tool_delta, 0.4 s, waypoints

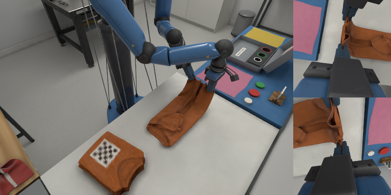R 312 616 604, 5 100 0, 70 -3 71, 7. L 231 613 686, 46 79 -41, -70 3 -71, 4. Base. Camera 738, 0 75 66, 100 0 0

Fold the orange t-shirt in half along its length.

R500500500500500500501 L500500500500500500496 B500448500
